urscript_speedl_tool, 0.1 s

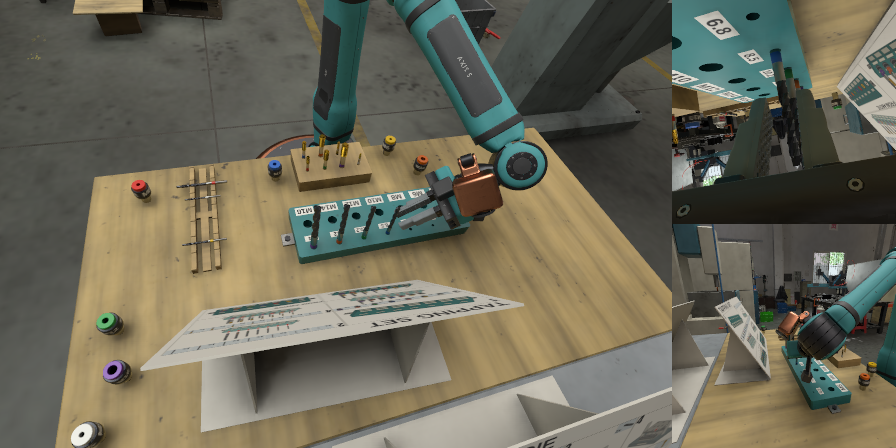R 196 544 392, -79 58 -17, 21 0 -98, 20. Camera 627, 9 83 56, 99 -11 0

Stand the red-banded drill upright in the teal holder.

speedl(in_tool([-0.179, -0.009, -0.109, -0.02, 0.08, 0.01]), a=5)
rq_move(209)
